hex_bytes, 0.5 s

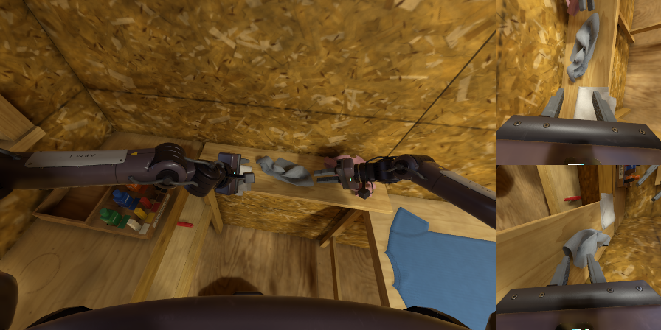R 262 592 410, -80 53 27, -50 -85 17, 30. L -11 498 369, 44 67 60, -10 70 -71, 50. Base. Head 0 52. Camera 1635, 0 79 62, 100 0 0

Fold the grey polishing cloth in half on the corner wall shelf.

82D7DF8A2800800800B998008008008008008008AE800800800800800
